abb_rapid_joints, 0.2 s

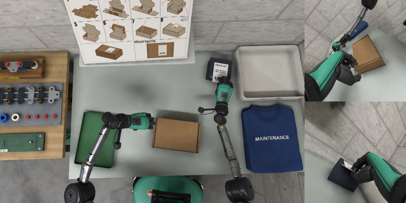R joints 61 5 -46 30 -78 -22 121, 813 -154 81, 77 -4 -63, 63 -4 77, 2, tips 15 39 123, 21 56 126, 4 57 126, -12 54 122, -28 52 109. L joints 54 51 -37 88 101 -81 -56, 514 211 155, 2 -14 -99, -16 98 -14, 30, tips 15 -24 124, 21 -69 126, 4 -70 125, -12 -70 121, -27 -72 109. Torso joints 272. Base. Camera 427 163 1211, 20 2 -98, 12 -99 0
T_ROB_R: MoveAbsJ [60.6,5.3,-45.7,29.6,-77.9,-22.2,120.8], vmax, fine, tool0;
T_ROB_R: g_MoveTo 2.5;
T_ROB_R: Set_thumb [15.4,38.6,123.4];
T_ROB_R: Set_index [21.3,55.6,125.6];
T_ROB_R: Set_middle [3.8,56.7,125.5];
T_ROB_R: Set_ring [-12.3,53.6,121.9];
T_ROB_R: Set_little [-27.9,51.5,109.4];
T_ROB_L: MoveAbsJ [53.8,50.5,-37.0,87.9,101.2,-81.1,-56.5], vmax, fine, tool0;
T_ROB_L: g_MoveTo 30.3;
T_ROB_L: Set_thumb [15.0,-24.1,124.3];
T_ROB_L: Set_index [21.2,-69.1,125.6];
T_ROB_L: Set_middle [4.1,-69.8,124.9];
T_ROB_L: Set_ring [-12.5,-70.1,121.5];
T_ROB_L: Set_little [-27.1,-71.7,109.3];
Set_torso [271.9];
Set_base [0.0,0.0,0.0];

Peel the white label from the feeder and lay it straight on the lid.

T_ROB_R: MoveAbsJ [60.1,5.4,-45.2,30.4,-77.1,-22.1,119.6], vmax, fine, tool0;
T_ROB_R: g_MoveTo 0.0;
T_ROB_R: Set_thumb [15.9,45.7,121.9];
T_ROB_R: Set_index [20.1,48.7,123.6];
T_ROB_R: Set_middle [3.9,53.1,124.0];
T_ROB_R: Set_ring [-12.7,51.8,121.1];
T_ROB_R: Set_little [-27.7,52.1,109.4];
T_ROB_L: MoveAbsJ [53.9,50.4,-37.0,87.8,101.2,-81.1,-56.5], vmax, fine, tool0;
T_ROB_L: g_MoveTo 29.9;
T_ROB_L: Set_thumb [15.2,-24.8,124.5];
T_ROB_L: Set_index [21.2,-68.4,125.2];
T_ROB_L: Set_middle [4.0,-70.5,125.0];
T_ROB_L: Set_ring [-12.5,-70.6,121.5];
T_ROB_L: Set_little [-27.2,-72.1,109.3];
Set_base [0.1,-0.1,0.0];
